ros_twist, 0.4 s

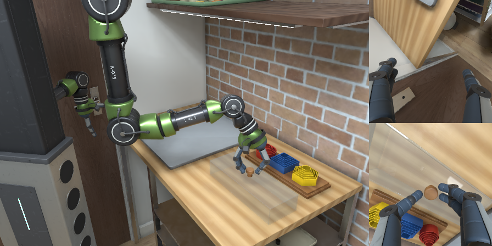R 166 -614 93, 0 0 -100, 16 99 0, 31, tips 0 -25 145, 12 24 146, -12 24 147. L 457 78 100, 53 -27 -80, -76 27 -60, 126, tips 0 75 145, 12 -74 147, -12 -74 147. Base. Camera -713 -603 682, 88 21 -43, 21 -98 -4

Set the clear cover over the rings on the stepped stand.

right_twist: {linear: {x: 0.000, y: 0.000, z: 0.000}, angular: {x: 0.00, y: 0.00, z: 0.00}}
right_gripper: {position: 0.017}
right_thumb: {thumb_x: 0.000, thumb_y: 0.003, thumb_z: 0.000}
right_index: {index_x: 0.000, index_y: -0.018, index_z: 0.000}
right_middle: {middle_x: 0.000, middle_y: -0.021, middle_z: 0.000}
left_twist: {linear: {x: 0.000, y: 0.000, z: 0.000}, angular: {x: 0.00, y: 0.00, z: 0.00}}
left_gripper: {position: 0.126}
left_thumb: {thumb_x: 0.000, thumb_y: 0.000, thumb_z: 0.000}
left_index: {index_x: 0.000, index_y: 0.000, index_z: 0.000}
left_middle: {middle_x: 0.000, middle_y: 0.000, middle_z: 0.000}
cmd_vel: {linear: {x: 0.000, y: 0.000}, angular: {z: 0.000}}
